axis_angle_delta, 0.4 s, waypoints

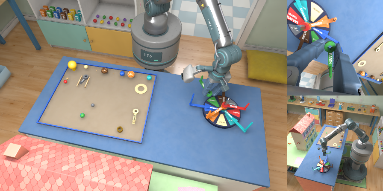R 528 344 174, 3 -10 -99, 28 -95 11, 30. Base. Camera 1154 190 1009, -54 -14 -83, -22 97 -1

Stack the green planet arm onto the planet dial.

position: -0.6 9.4 0.5; rotation: 0.05 0.00 1.00 11.8; gripper: 2.0
